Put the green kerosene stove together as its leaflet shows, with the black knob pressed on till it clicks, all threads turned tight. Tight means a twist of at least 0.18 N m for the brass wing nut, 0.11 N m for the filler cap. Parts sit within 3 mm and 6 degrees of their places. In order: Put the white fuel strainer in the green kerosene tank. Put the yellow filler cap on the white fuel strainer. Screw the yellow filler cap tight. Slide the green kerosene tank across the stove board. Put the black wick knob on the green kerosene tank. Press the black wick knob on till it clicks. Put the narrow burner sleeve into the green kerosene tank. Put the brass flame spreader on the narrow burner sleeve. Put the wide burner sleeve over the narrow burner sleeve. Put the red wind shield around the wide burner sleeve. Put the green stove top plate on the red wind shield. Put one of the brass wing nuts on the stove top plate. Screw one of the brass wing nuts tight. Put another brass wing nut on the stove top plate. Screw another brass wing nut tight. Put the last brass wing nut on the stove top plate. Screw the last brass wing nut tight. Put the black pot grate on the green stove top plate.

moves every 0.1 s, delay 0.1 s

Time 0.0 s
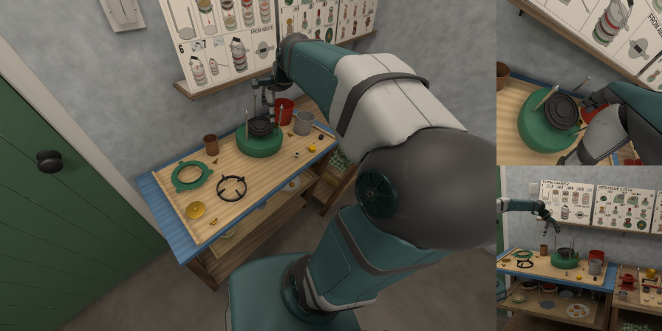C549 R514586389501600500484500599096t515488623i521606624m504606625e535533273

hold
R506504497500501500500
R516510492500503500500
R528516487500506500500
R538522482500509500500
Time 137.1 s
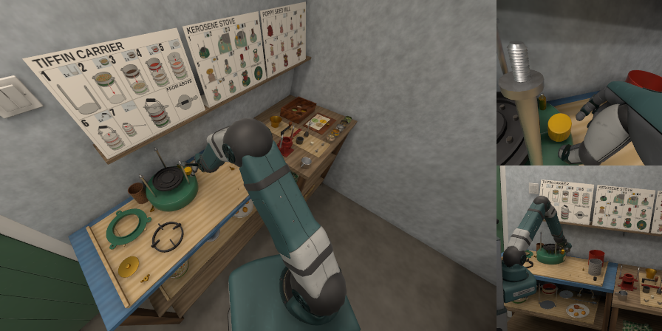C549 R428669391451587496491499600028t515517624i515577625m506543574e497561317

R483499502505477479500
R484499502506474478500
R487499500508472479500
R491499499510472481500
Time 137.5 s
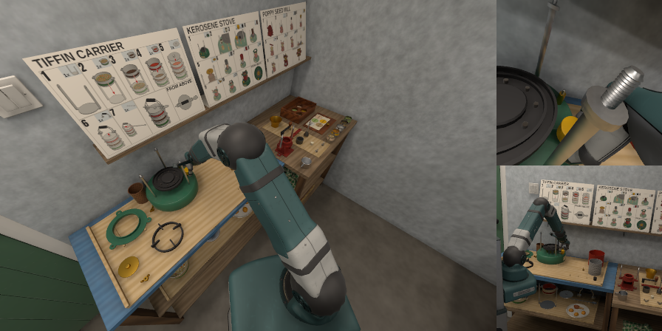C549 R423670391483598493455499589028t515517624i515577625m506543574e493564318

R495500499509475484500
R497499499508480488500
R498499499505489494500
R499500499501496498500
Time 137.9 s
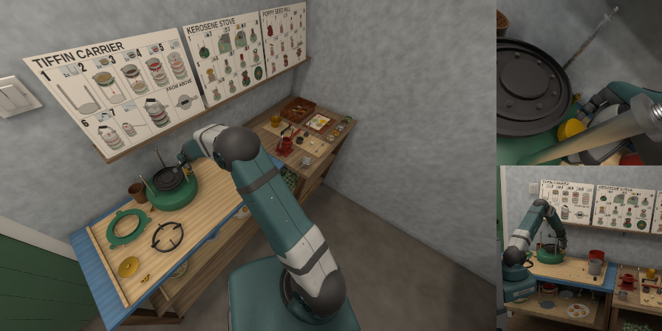C549 R422670392501600502432500573028t515517624i515577625m506543574e492566318

R500500499
hold
Rt500506500i500496500
hold
Ri500496500
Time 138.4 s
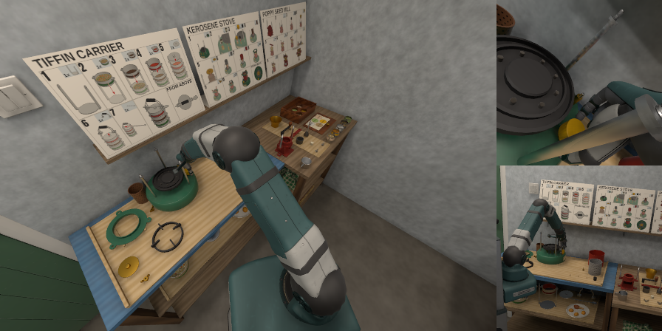C549 R422670391502600502431500573025t515519624i515575625m506543574e492566318

Rt500504500i500496500
Rt500499500i500496500
Ri500496500
Ri500496500
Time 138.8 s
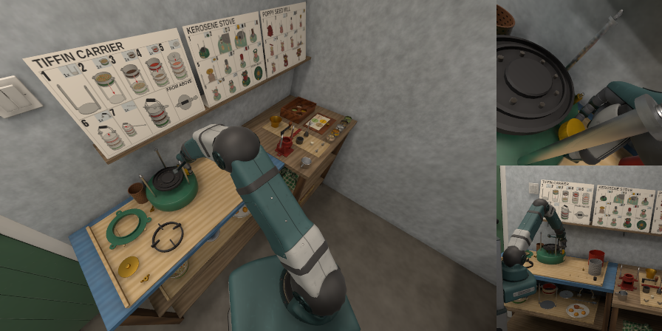C549 R422670391502600502431500573021t515521624i515570625m506543574e492566318

R500500500500500500500i500496500
Ri500496500
Rt500504499i500497499
Rt501511498i501491498m500500497
Rt501517497i502486496
Rt501517497i502485496m500500497
Rt502517496i502484495m500500497
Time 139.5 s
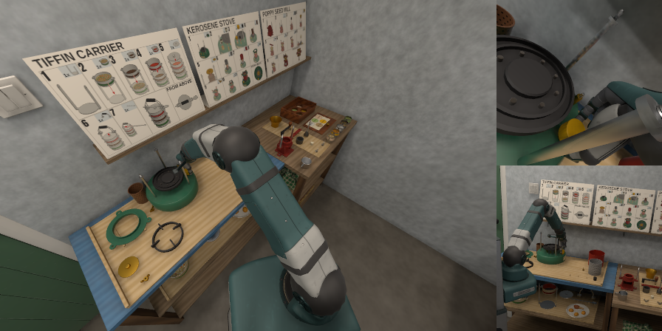C549 R422670391502600502431500573017t515523624i516567625m507543571e492566318

Ri502483495m500500497
Rm500500497
Rm500500497
R500500501499502501500
R501499502496510506500m500500497
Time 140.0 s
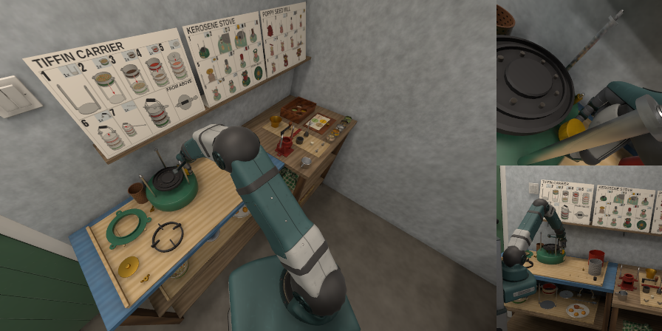C549 R422670391502600501432500573017t514523624i516567625m507543567e492566318

R503499502493519511500
R504499502491524515500i502485495m500500497
R504500502491525517500
R505500501492525519500t507517497m500501498
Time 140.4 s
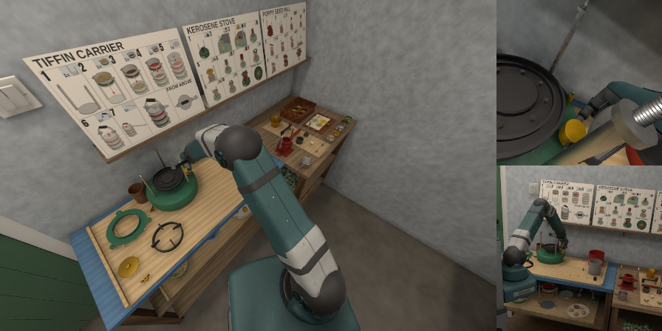C549 R422670391481598492458499591017t510523624i516566625m507543564e493565318

R505500501493524520500
R505501501495521520500t509517497i501485496m500501499
R505501501496517517500
R504501501498510511500t511517496
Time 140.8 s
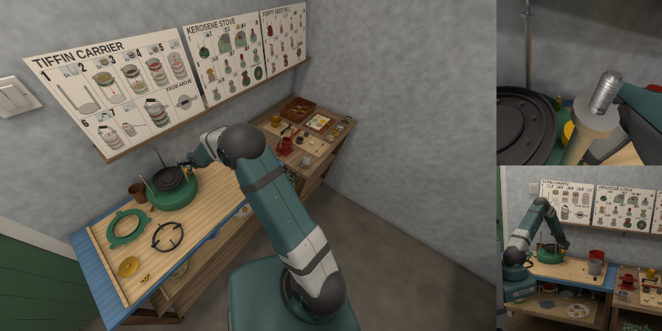C549 R423669391453588494487500599017t508523624i516567625m507545563e495563318

hold
Rt512517496
R503500502499501500500
hold
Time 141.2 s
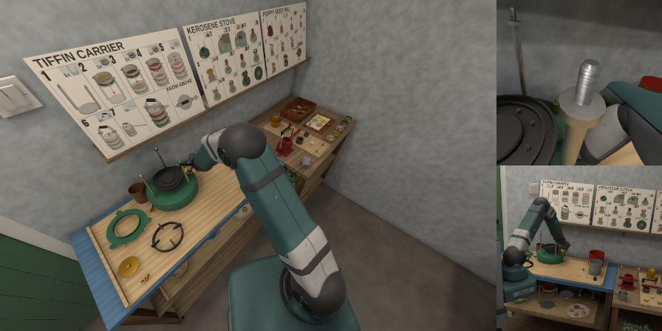C549 R423670391449586495490500600017t514523624i516566625m507545563e495563318

hold
Rt505513497i501489497
Rt501504499i500496499
Rt500499500i500501500
Rt500497500i500503500
Rt500496500i500505500
Rt500493500i500511500m500499505
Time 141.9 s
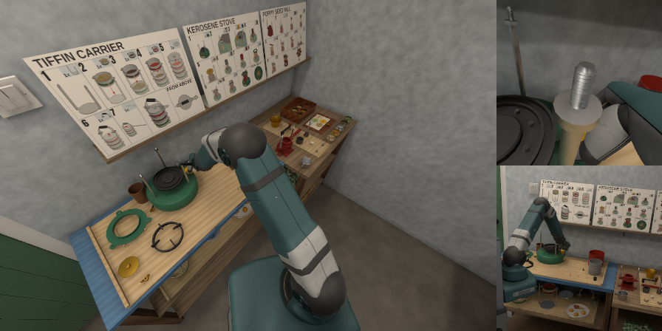C549 R423670392449586495491500600022t515520624i516568625m507545563e495563318

Rt500493500i499509500m500498507
Rt501498500i500505500m500498508
Ri500501500m500500506
Rm500501504
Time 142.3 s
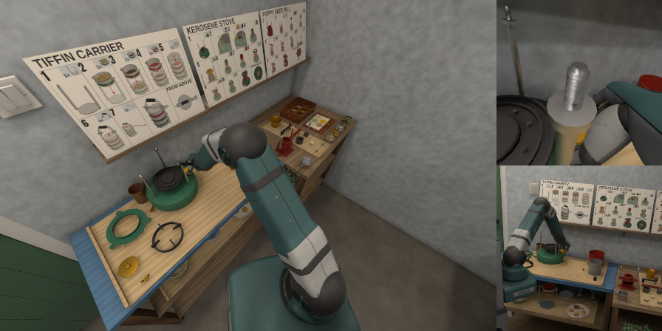C549 R423670392449586495491500600031t515514624i515577625m507542570e495563318

Rt500501500m500501503
Rt500501500
hold
R500500500501499499500
R500499501502492492500
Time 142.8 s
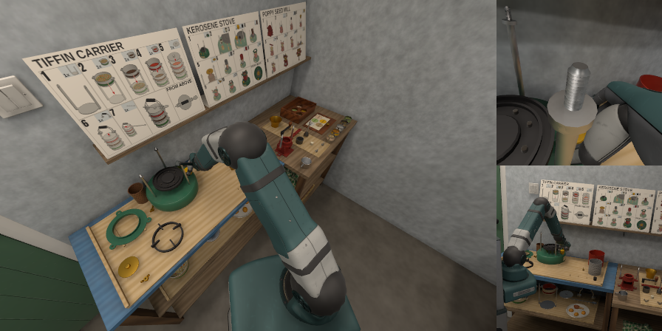C549 R423670392449586495491500600030t515516624i515577625m507543574e495563318

R500498502504485484500
R499498501506479479500
R497499500507474478500
R496499499509472478500
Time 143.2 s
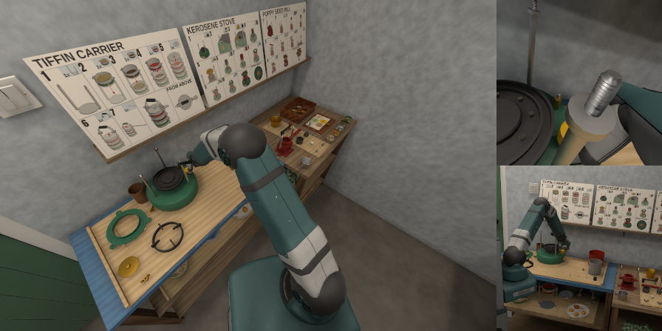C549 R424669392472596492467498594029t515516624i515577625m507543574e494564318

R496499498510472480500
R497499498509475484500
R498499498508480488500
R499500499505489494500
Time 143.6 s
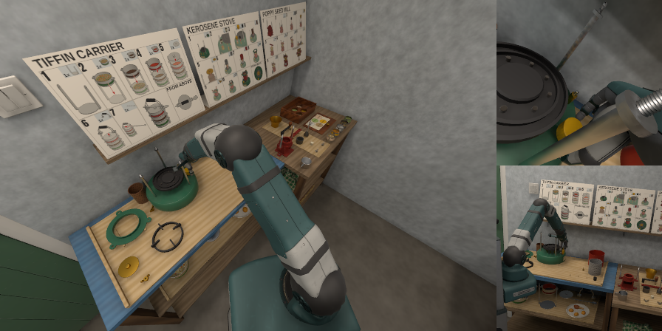C549 R423669392500600501434500575029t515516624i515577625m507543574e492565318

R499500499502496498500
hold
R500500500
Rt500505500i500495500
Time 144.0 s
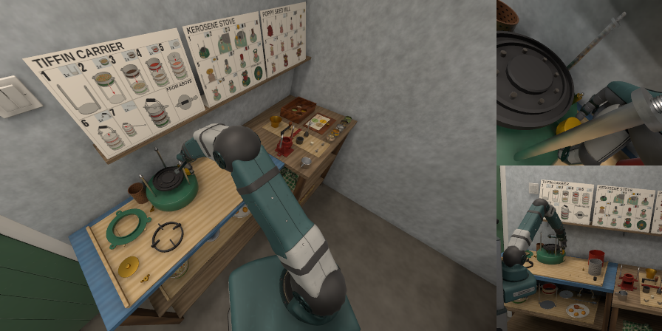C549 R423669392504600504429500570029t515516624i515577625m507543574e492565318

hold
Ri500495500
Rt500504500i500495500
Ri500495500
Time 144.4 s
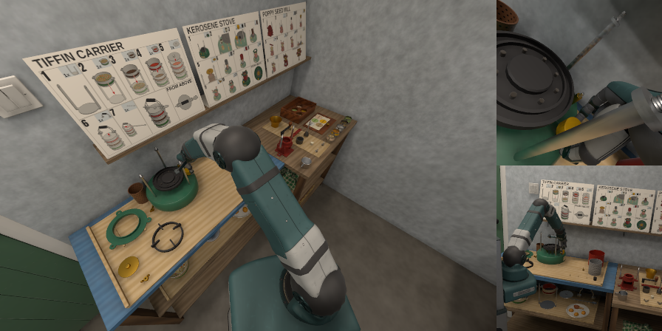C549 R423669392504600504429500570022t515521624i515572625m507543574e492565318

Rt500503500i500495500
Rt500499500i500495500
Rt500501500i500499500
Rt500506499i500495499m500500499
Rt501509499i501493498m500500497
hold
Rt500508498i501492498m500500497
